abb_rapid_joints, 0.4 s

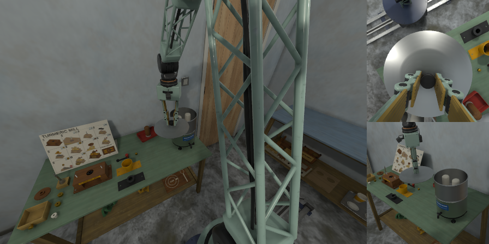R joints 6 19 115 1 46 29, 650 -60 1136, -1 1 -100, 58 82 0, 32. Torso joints 143. Camera 57 169 1588, 71 -38 -59, -47 -88 0
MoveAbsJ [5.7,19.3,115.0,0.6,46.1,29.1], vmax, fine, tool0;
g_MoveTo 32.2;
Set_torso [143.1];

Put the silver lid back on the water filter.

MoveAbsJ [11.3,24.8,104.8,0.0,50.4,24.0], vmax, fine, tool0;
g_MoveTo 21.7;
